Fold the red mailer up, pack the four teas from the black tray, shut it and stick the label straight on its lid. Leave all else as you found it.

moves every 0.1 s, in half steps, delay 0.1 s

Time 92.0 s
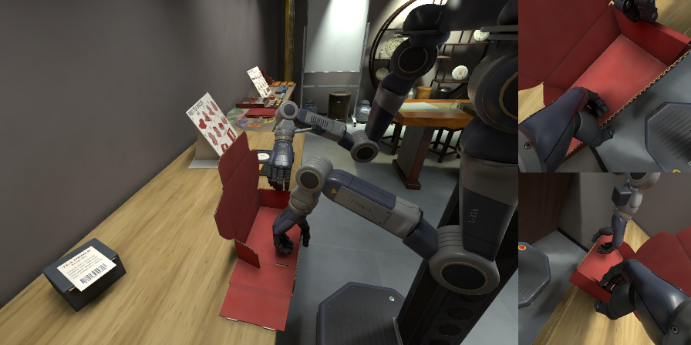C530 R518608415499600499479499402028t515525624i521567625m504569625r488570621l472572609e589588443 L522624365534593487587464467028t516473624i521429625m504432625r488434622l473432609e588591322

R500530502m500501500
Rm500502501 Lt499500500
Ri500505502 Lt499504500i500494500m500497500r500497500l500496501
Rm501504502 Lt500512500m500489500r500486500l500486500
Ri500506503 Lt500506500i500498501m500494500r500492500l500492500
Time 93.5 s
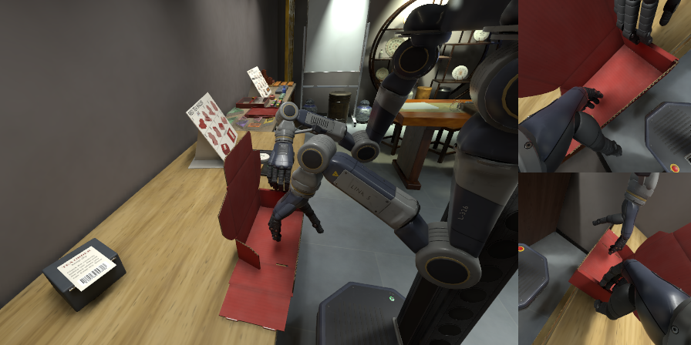C530 R518608415499600497479497402029t515524624i521568625m505570625r488570621l472572609e589588443 L522610365534593487587464466096t515509624i522389622m504393625r487398622l473399604e583592325

R500528502 L465458441504502509500m500501500
Ri500509502 L447484410508504515500
L437500394509504518500
L436504390509504520500
Rm499501501 L434510401507504521500
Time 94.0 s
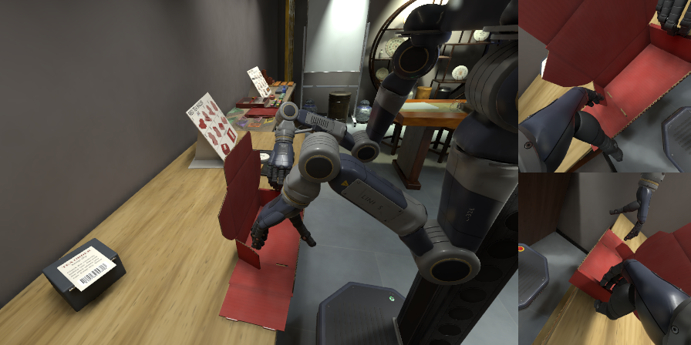C530 R518608415499600497479497402030t515524624i521568625m504570625r488570621l472572609e589588443 L508603341519598493590480461096t515512623i521394624m504394625r487393621l472395602e581592327

Ri500510502 L434516417506504517500
L430530449502502508500
Rm500501501 L424546484497498497500
L428552507493496489500
L438550517493496489500
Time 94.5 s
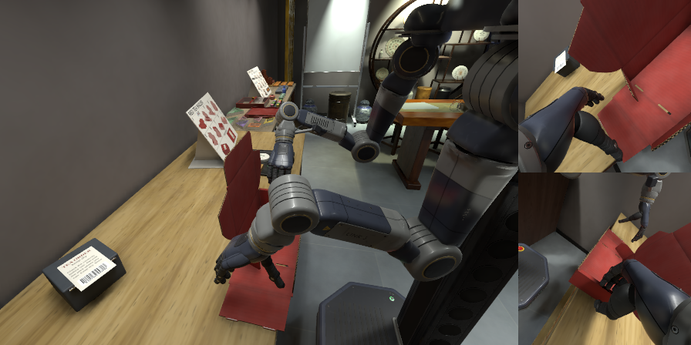C530 R518608415499600497479497402030t515524624i521568625m504570625r488570621l472572609e589588443 L489612329516598494590483461096t515512623i521394624m504394625r487393621l472395602e570591329

Ri500511502 L460548514494496493500
L482544509
Rm500500501 L497540505
L504538501
L512526499
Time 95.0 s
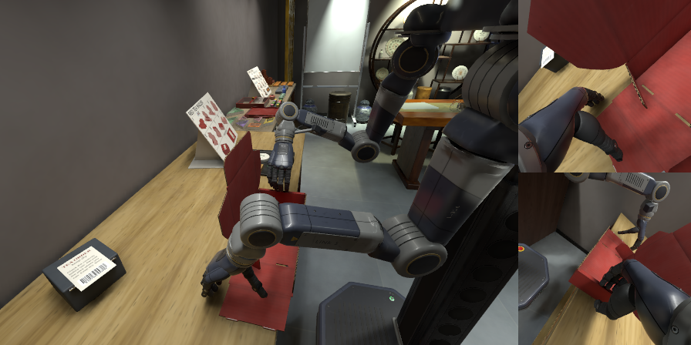C530 R518608415499600497479497402030t515524624i521568625m504570625r488570621l472572609e589588443 L484622331519598492590479463096t515512623i521394624m504394625r487393621l472395602e568590330

Ri500512502 L520512497
L522506497
L516506496500498498500
Rm500499501 L514504497
L517504494500496498500m500503501
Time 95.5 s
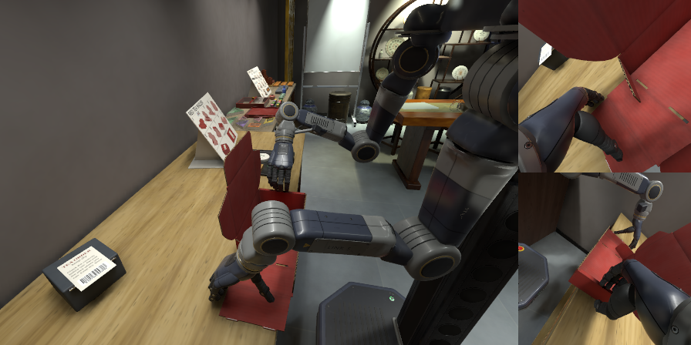C530 R518608415499600497479497402030t515524624i521568625m504570625r488570621l472572609e589588443 L488624330518598492591480464096t515512623i521394624m504391624r487393621l472395602e574591329

Ri500513501 L517504494m500504501
L516504496499496496500
R500514502 L512504497m500504501
R500492500t500498500i499515502m500501501r500502500l500502500 Lm501506502
R495474489t500489500i500509499m500512501r500511500l500509500 L504496499
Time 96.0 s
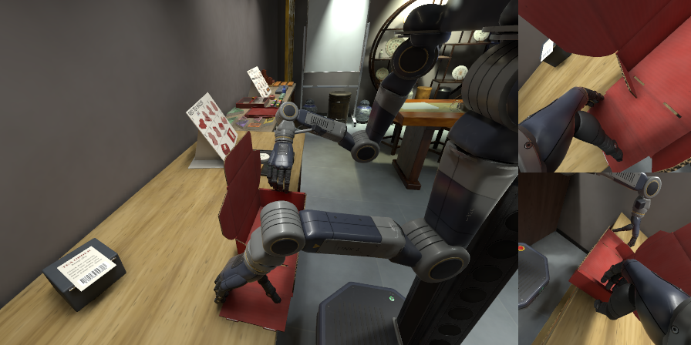C530 R518608415499600498479498402035t515524624i521579626m504569625r488570621l472572609e589588443 L491624329518598493592481466096t515512623i521394624m504391624r487393621l472395602e577592328

R493462473503500503500t500481500i500509499m500518500r500514501l500518500 L504484499t500495502i500502501m500507502r500503500l500501501
R488474443504500507500t500476500i500514499m500523499r500521501l500522497 L512482499501494504500t500492502i500505501m500506500r500506500l500504502
R479494415504500509500t500480500i500513500m500519499r500520500l500516495 L522486499503488512500t500491501i500506501m500504499r500507500l500504503
R476512403503500512500r500514499l500509496 L542496496507482521500t500489500i500511500m500510499r500513500l500507504
R476522409501500512500 L560502494510476531500t500490500m500511500r500513500l500507503
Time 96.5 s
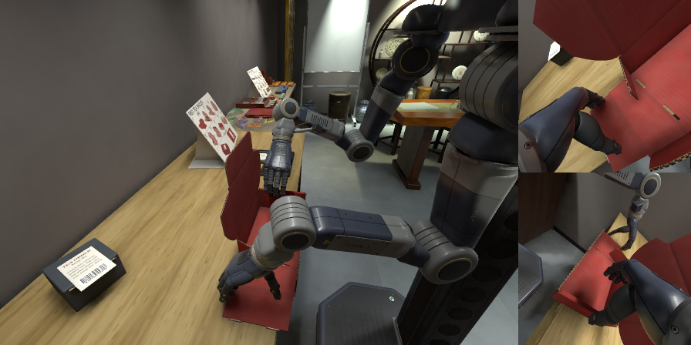C530 R513603401495600501479500402086t515497625i521598626m504597625r487596622l473596606e584587442 L493621329513599495595486471086t515502625i521403627m504401625r487400621l472399604e581592327

R484542434500500508500e498500492 L572504491507474527500t500496500i500506498m500505500r500506500l501509504
R489560466 L574504490504480517500t500497500m500505500r500503500
R491572490 L562504491502486510500i501500500m500501500
R494572499 L548504492502490508500t500490500i500503501m500503500
R497560503500500502500 L530504497501494504500t500500499i500502500m500501500
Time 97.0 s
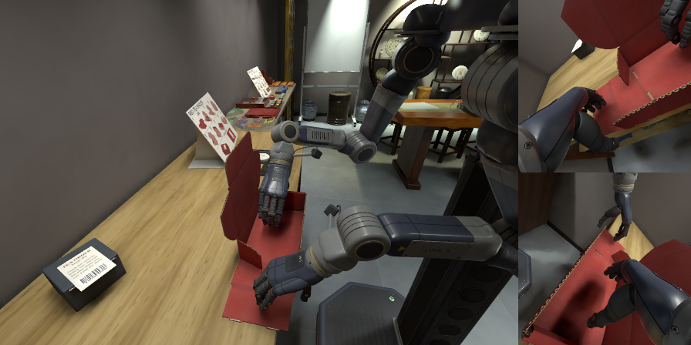C530 R509617389491600502479500402090t515494625i521599626m504599625r487600622l473598605e584587440 L510622327495600500599505489069t515494625i521410625m504411625r487411621l473409609e613585321

R500546502 Lt500493500i500507500m500503500
R502534500 L504500499t500504500i500501500m500501500
R502530500 Li500499500
R502520500
R502518501
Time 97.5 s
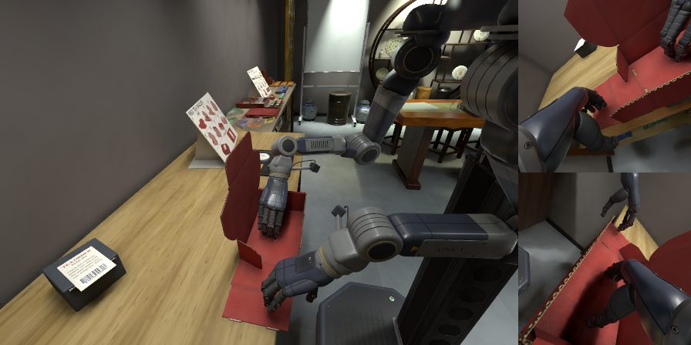C530 R508627389489599501479499402090t515494624i521599626m504599625r487600622l473598605e587588438 L513622326494600500599506491065t515493625i521413626m504413625r487411621l473410609e618582320

R502518501
L498502500
Rt500501500
hold
Ri501500499 L499500506
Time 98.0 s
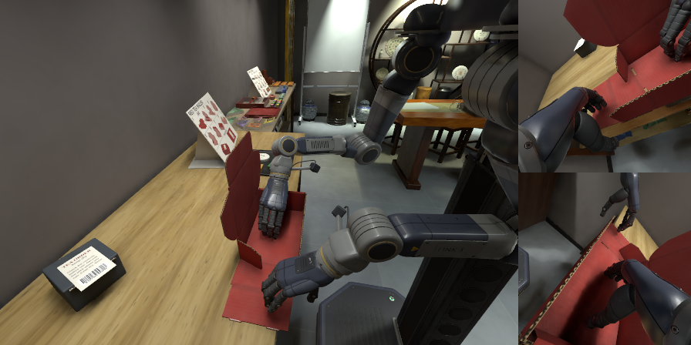C530 R508627389489599501479499402090t515494624i521599626m504599625r487600622l473598605e587588438 L513622326494600500599506491066t515494625i521413625m504413625r487411621l473410609e618583320

L502502524
L504502542500502502500
L507502552
Rm500501501 L502502551500502502500
Rt500502500i501500501 L492502533
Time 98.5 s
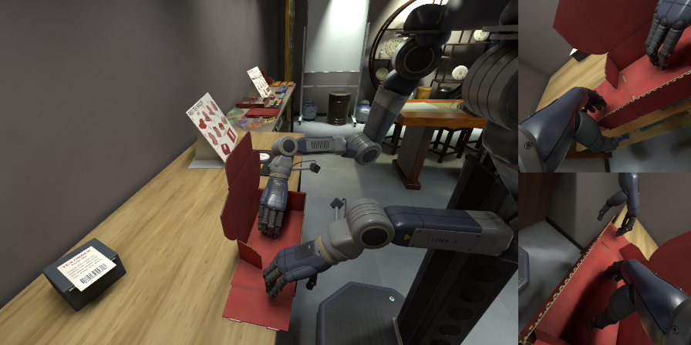C530 R508627389489599501479499402091t515493624i521599625m504599625r487600622l473598605e587589438 L514623337493600501599507490066t515494625i521413625m504413625r487411621l473410609e619582319

L479502515500502498500
Rt500503501 L462500505
L450500506499502496500t500502500i500499500m500498500r500499500l499499500
L452500516501506496500
L461498526501512498500t500499500m500499500r500500501
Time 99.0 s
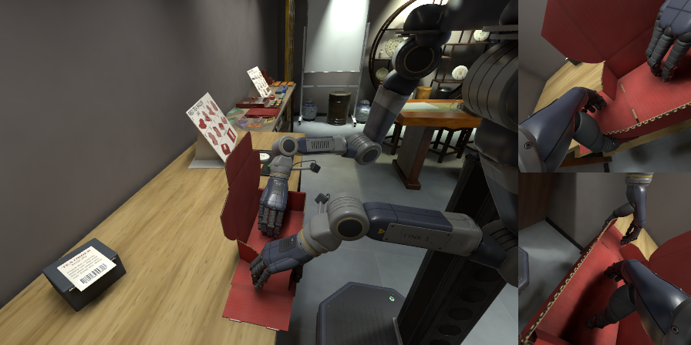C530 R508627389489599501479499402090t515494624i521599625m504599625r487600622l473599605e587589438 L505623340495600500599505488069t515496624i521412625m504412625r487411621l472409609e610586320

L472496536500518500500t500498500
L481498542500516500500t500504500i500494500m500495500r500495500l500495498
L493500547500500500500t500506500
L502500549500488500500t501506500i500495500
Rt500503500 L507502546500490500500
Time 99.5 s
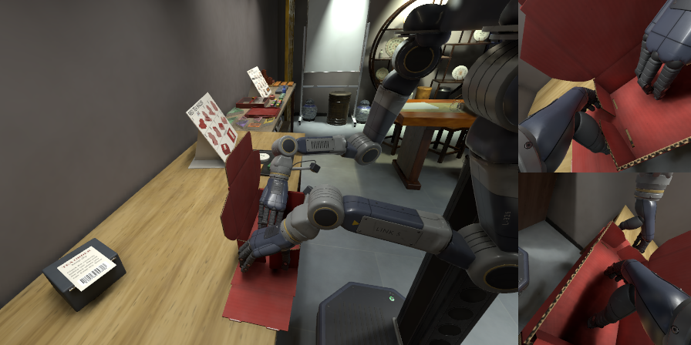C530 R508627389489599501479499402090t515494624i521599625m504599625r487600622l473599605e587589438 L500623351496600501598504482080t514501624i521406626m504407625r487406622l472405607e599590321

L510502541t502508500i500492500m500494500r500494500l500495498
Ri500501500 L510504533t502514497i501488498m500487500r500487500l500492496
Rt500504501m499501501 L509504527t503514496i501490498r500489500
L506502525t504511496i502490496l499494497
L506504523500500498500
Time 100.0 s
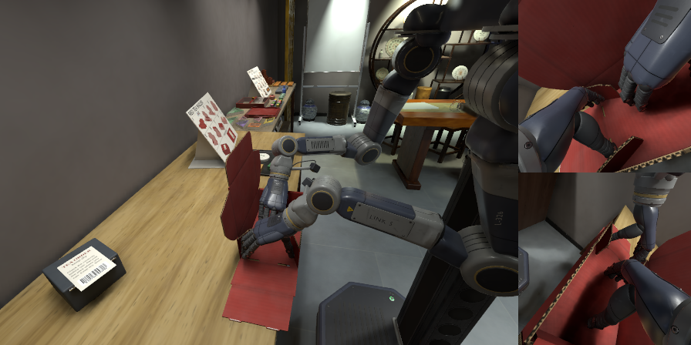C530 R508627389489599501479499402091t515494624i521599626m504599625r487600622l473599605e587589438 L502623359495600501599505483096t514514622i520397625m504394626r487394622l472398603e598590320

Rt500504501 L506504523500502498500t504504498i502492496
L505504519t502502499
L503502514t501501499
L502502510t499501500
Ri500500499 L502502508t498500500
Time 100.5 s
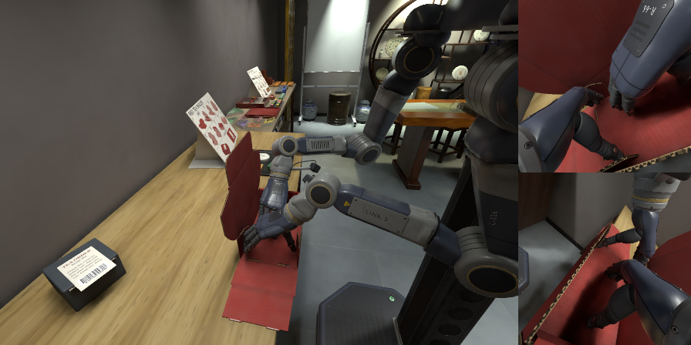C530 R508627389489599501479499402090t515494624i521599626m504599625r487600622l473599605e587589438 L503624364496600500598504483096t515515622i521393624m504395626r487393622l472396602e596590320

Rt500505501 L502504508500502498500t503500500i501495498
Rm499502500 L500504508t503500499m500498499
L500504508t501500499
Ri500500501 L500504508t498499499i501496498
Rt501505501 L500502508t500488504i500505502m501505500r500506500l500504502
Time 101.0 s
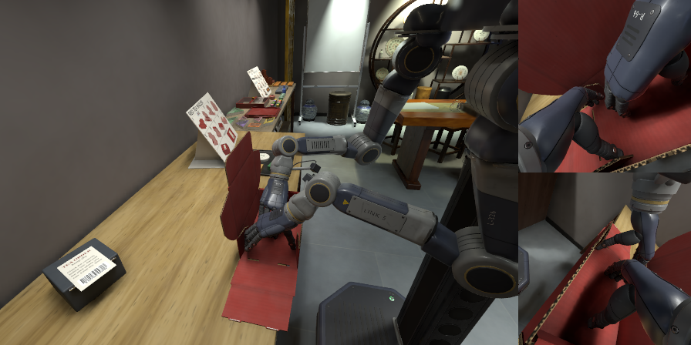C530 R509627389489599502479499402091t515494624i521600625m503599625r487600622l473599605e587589438 L503625365497600500598503482096t516513621i521393624m503394625r487393622l472396602e596590320

L499500502t500482503i500512502m501512500r500512500l501509505
Rm500501501 L497498495i500512501m501512500r500511500l501510505
L497498488i500511500m500512500r500511500l500511504
Ri501499500m501501501 L497498488t499500499i500509499m500505500r500504500l500504501
L497496488500498500500t500499500i500504500m500505500r500504500l500503501
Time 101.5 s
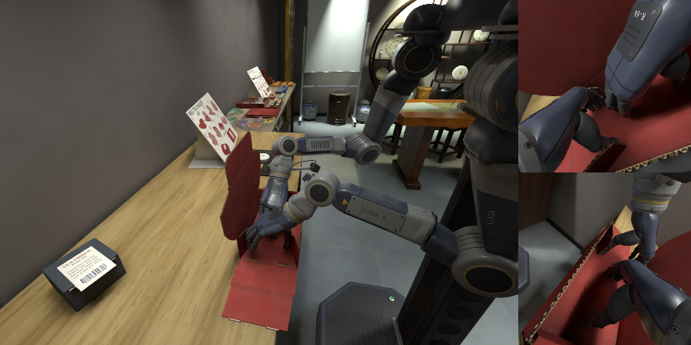C530 R508627389489599501479499402090t515494624i521600626m504600625r487600622l473599605e587589438 L503624365497600500598503482069t515494625i521409626m504411625r487409622l473410609e596590320

Rm501500500 L497496486t500497500m500501500r500504500
L496496483500498502500t501483499i500506500m500504499
Ri500499500 L495496479t501474497i499512500m500506499
Rm500500501 L494496477t501482498i500511500m500506500
L494498475t500495499m500503500
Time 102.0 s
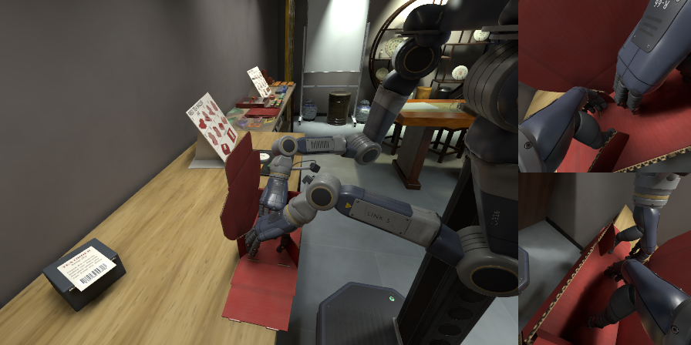C530 R508627389489599501479499402091t515494624i521600625m504600625r487600622l473599605e587589438 L502623361496600500599504483040t516474623i521421625m504417624r487413622l473411609e597590320

L493498473t499508502i500498500m500498501
L493498473t499514502i500496500m500499500r500503500l499501500
L493498473t499523501i500487500m500491500r500496500l500497499
Ri499499501 L494498475t500511500i500496500m500499500r500503500l500503500
L494500475t500512500i500491500m500493500r500495500l500496499
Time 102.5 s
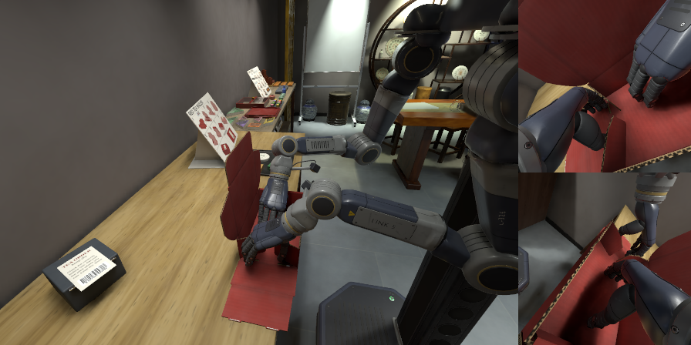C530 R508627389489599501479499402091t515494624i521600625m504600625r487600622l473599605e587589438 L500623353496600500598504483060t515489624i521415626m504414625r487412622l473410609e599590321

L493500473t500507500m500495500r500495500l500497499
L490498459l500497499
L495494448501502504500t500496500i500503500m500504500r500504500l500504501
Ri500499499 L511486437506512515500t500495500i500503500r500504500
L527478432507518529500i500503500m500505500r500504500
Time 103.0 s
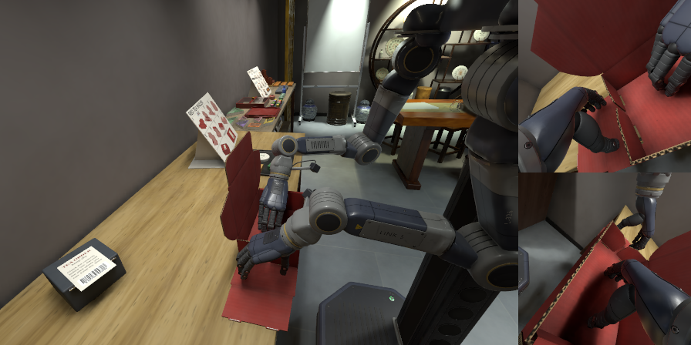C530 R508627389489599501479499402090t515494624i521599626m504600625r487600622l473599605e587589438 L499622343494600501598507481068t515495624i521411626m504412625r487411622l473410609e601589322

L536476427508514541500t500499500i500499500m500501500r500502500e602458479
L538482429509504545500t500492500i500504500m500502500e605444452
Rt500506501 L532494437508492541500t500497500i500501500m500501500e592434428
L525506444509484537500t500490500i500505500m500503500e566428401
Ri500499501 L523512451508482533500t500504500i500501500m500499500
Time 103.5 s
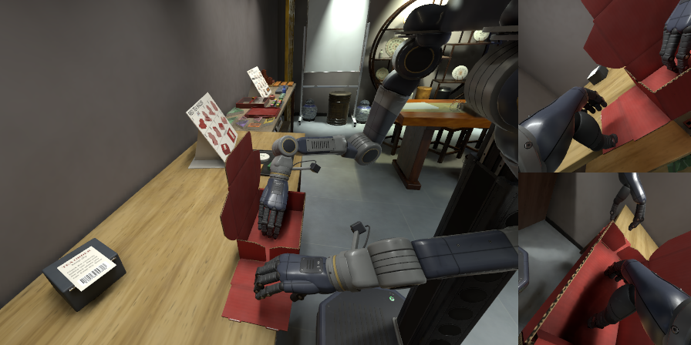C530 R508627389488599501479499402090t515494624i521599625m504600625r487600622l473599605e587589438 L507617325458590509588543479059t515488624i521414626m504415625r487414622l473412609e625577313

Rt500506502 L518512456506484525500t500505500m500499500
L509508471504490516500e475448391
Rm500499500 L502504489502496508500e482478451
Rt500503501 Le496496491
Rt500506501i500497501m500499500 L501502504
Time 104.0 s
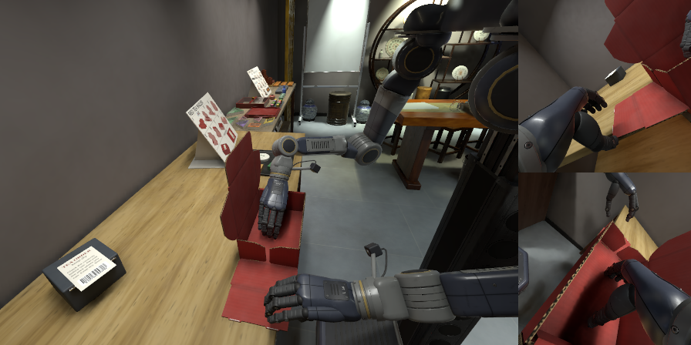C530 R508627389489599501479499402089t515495625i521599626m504599625r487600622l473599605e587589438 L509618317443582508581558489062t515492625i521415626m504415625r487414622l473412609e627562285

Rt500511502i500494501m500497500
Rt501515502i500491501m500496500
Rt501515502m500496500
Le509510520
Rt501513501i500493501
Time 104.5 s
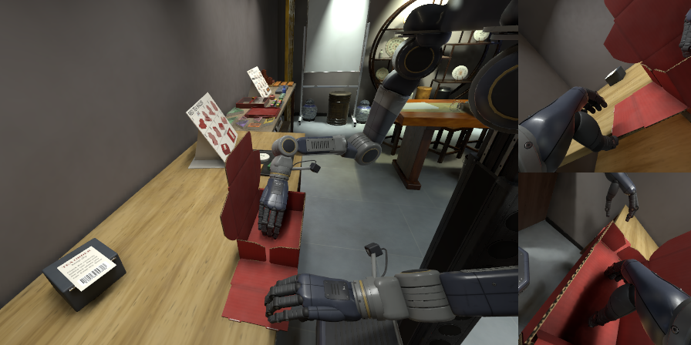C530 R508627389489599502479499402086t514496625i520599625m504597625r487600622l473599605e587589438 L510618317443582508581558489062t515492625i521415626m504415625r487414622l473412609e627562285

Rt501509501i500495501m501500500 Le511510528
Rt501506501i500496501m500501500
Rt501503501i500498501 L498504500500498500500e508510523
Rt501502500m500502500 L498518499499492506500e504516526
Rt501501500i501499500 L494532493501486512500e498522527
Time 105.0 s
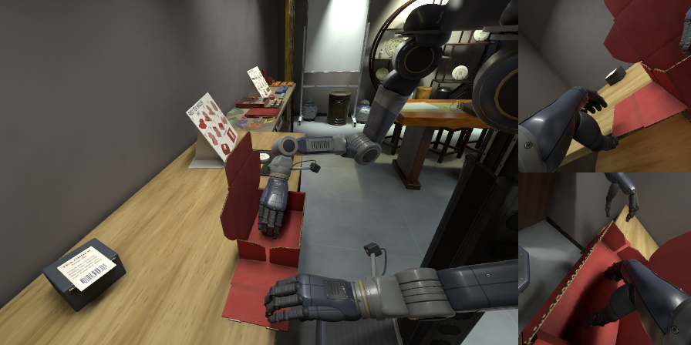C530 R509627389489599502479499402086t514496625i520598626m504597625r487600622l473599605e587589438 L509620317441581506580559491062t515492625i521415626m504415625r487414622l473412609e630565293

L492540492501484514500e490526527
Rt501500500 L490538494501484514500e486528528
Ri501500500 L482524500500486510500e484528529
L474512504499492504500e484526529
Rt501500500m500501500 L468504506500494500500e484524529
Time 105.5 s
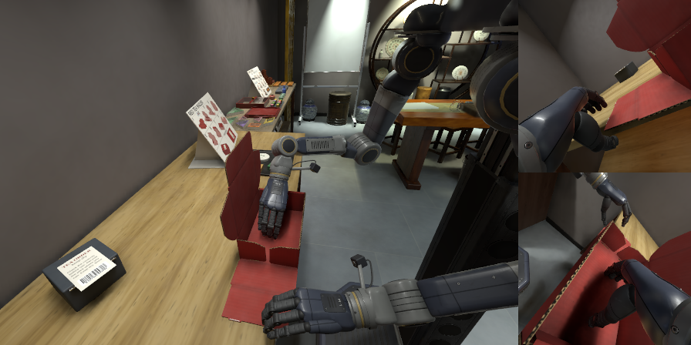C530 R508627389489599502479499402088t514496625i521598625m504598625r487600622l473599605e587589438 L505627316433574499574567501062t515492625i521415626m504415625r487414622l473412609e626573300

L470498505
L483478506500508500500
L495458503499518502500
L499444506499518502500t500499500
L500436510500512498500
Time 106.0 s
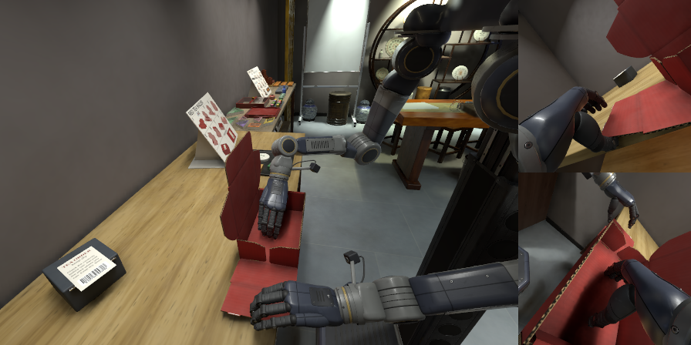C530 R508627389489599502479499402088t514496625i521599625m504599625r487600622l473599605e587588438 L501621317432574503574568496063t515493624i521415626m504415625r487414622l473412609e624573298

L500432518500508492500
L501434529499504486500t500498500
L501442537500502482500
L498446542499500478500e500534626
Rt501500500 L498454552496502468500t500497500e473540618
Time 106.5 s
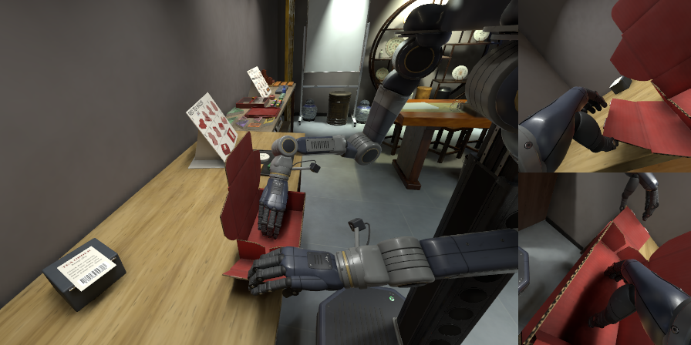C530 R508627389489599502479499402088t514496625i521599625m504599625r487600622l473599605e587588439 L502603325444582506582557492063t515493624i521415626m504415625r487414622l473412609e629575316

L497460556496502460500
L495474555494502452500t501496500
L493488549493506448500
L496498536494518460500t501495500
L500504525497532478500
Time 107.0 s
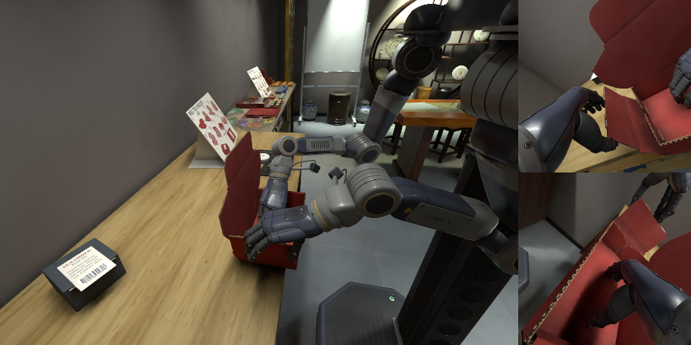C530 R508627389489599502478499402088t514496624i520599625m504599625r487600622l473599605e587589438 L503598337477597503596523486063t514493624i521415626m504415625r487414622l473412609e612586327

L504508516501544496500t502496500
L504510507504552509500t501501500
L502510501510552516500t500502500
L499508502515548519500t499503500
L495508503519550520500i501499499
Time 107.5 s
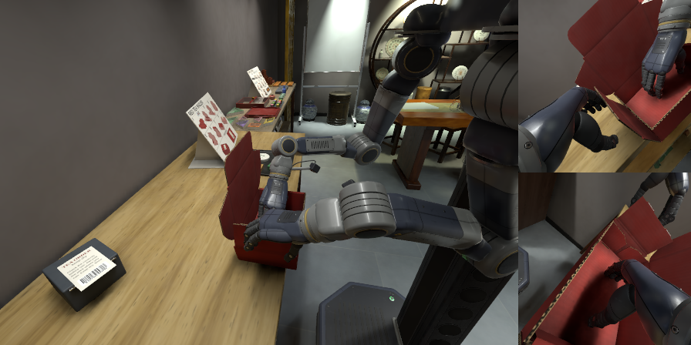C530 R508627389489599502478499402088t515495624i520599625m504599625r487600622l473599605e587589438 L503600340477596518579529445061t515491624i521415626m504415625r487414622l473412609e602589329

L493510504520554522500
L491512506522556521500
L490512511523558519500
L487510515524560515500
L484510520523560509500t500499500i500501500r500501500l500501500
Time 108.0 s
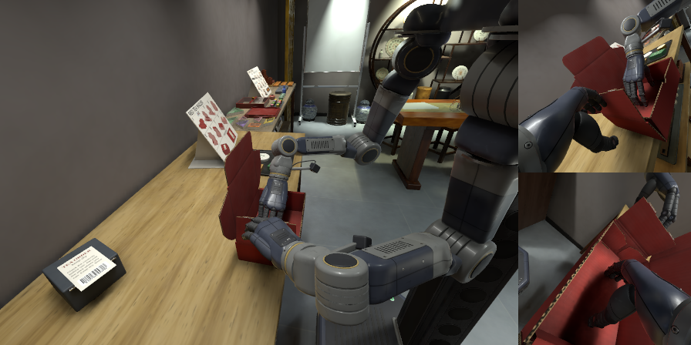C530 R508627389489599502479499402088t515495624i520599625m504599625r487600622l473599605e587589438 L501603342476585546540552425062t515492624i521415625m504415625r487414622l473412609e589591328

L484510527518560506500i500501501
L485510530513560503500e403486472
L487512530506558501500
L489512530500554500500i501498500
L494514534494544499500t500499500i501500500m500501500r500505500l500504500e440478474
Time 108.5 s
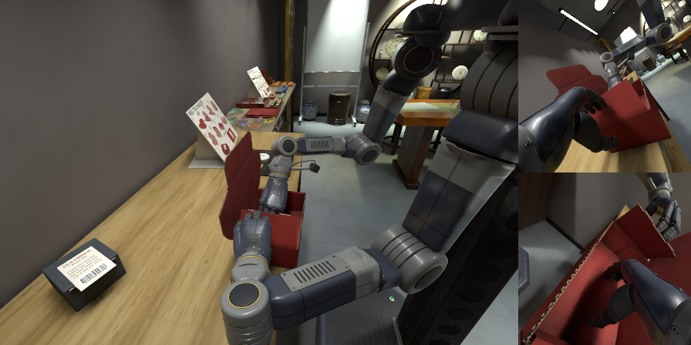C530 R508627389489599502479499402089t515495624i520598625m504599625r487600622l473599605e587589438 L497605350504577563494564423060t515491624i521417626m504415625r487414622l473413609e563589322

L501524537490524500500t500491500i500504500m500502500e477490481
L508530533486508503500t501479498i500509499m500506499
L510530531477500506500t502469494i500516498m500509499
L506524523473498507500t500505500i500499500m500502500
L504514516483500504500t499513502m500499501
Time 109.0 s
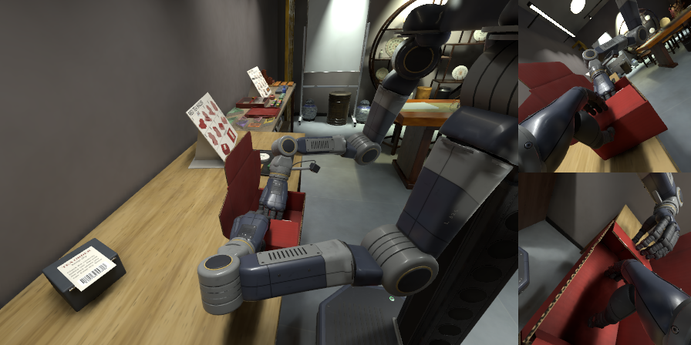C530 R508627389489599502479499402089t515495624i520598625m504599625r487600622l473599605e587589438 L498611356512585551480552417036t516475623i521426625m504422624r488419622l473417609e556587319

L505510513t499516502i500492501
hold
Lt500501500i500499500
Lt501497500i500501500
L500504502492500502500t501494500i500505500r500505500l500505500
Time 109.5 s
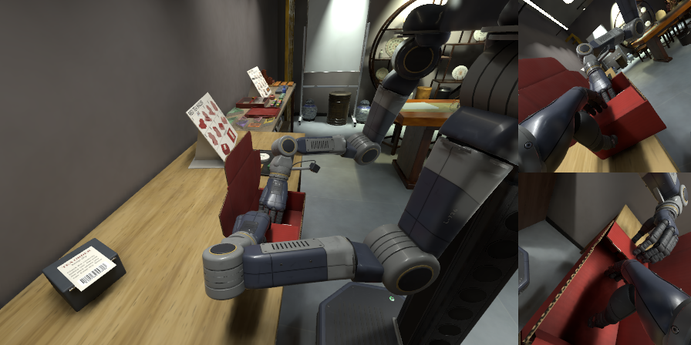C530 R508627389489599502479499402089t515495624i520599625m504599625r487600622l473599605e587589438 L498612358511588547479548415055t515489625i521419625m504420625r488419622l473417609e558587320

L502512508471500507500t500495500
L503520512451500512500t500490500i500505500r500505500l500505500
L502524510446500513500t500495500i500499500r500506500l500505500
L501526506449500512500t501494499i500503500m500502500r500502500l500502500
L501528504459500510500i500504500r500501499
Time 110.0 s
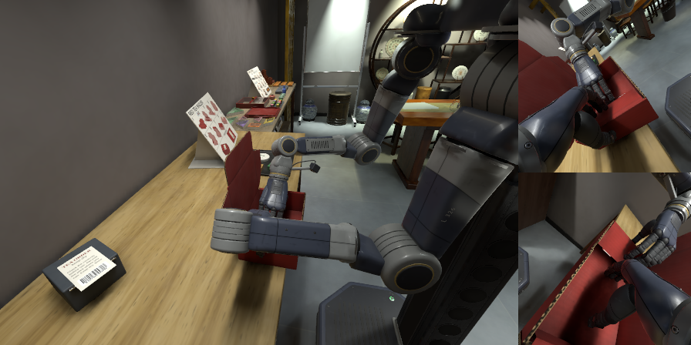C530 R508627389489599502478499402089t515495624i520599625m504599625r487600622l473599605e587589438 L498617358502600510476510403044t515481625i521423626m504420625r488426622l473425609e559588321

L500530500473500507500t500495499i500507499m500504500r500502499l500502500
L500530498i500506499l500503500
L499528496t500496500m500503500r500501500l500504500
L498516490502500500500t500495500i500503500m500503500
L497504486t500494499i500504500l500502500
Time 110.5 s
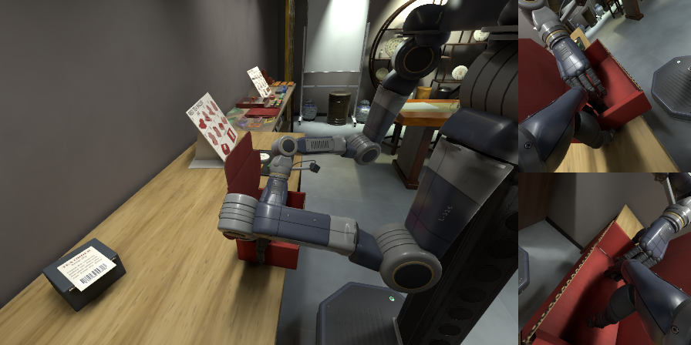C530 R508627389489599502479499402089t515495624i520599625m504599625r487600622l473599605e587589438 L498624357500600498476498403034t515476624i521429625m504425625r488428621l473428609e560588321

L497498486502500500500t500493499i500505500m500503500l500502500
L497496488502500500500t500494499i500506499m500503499l500503500
Lt500495499i500508499m500504499r500501500l500503500
Lt500495499i500509498m500504499l500503500
Lt501494498i500510498m500504499
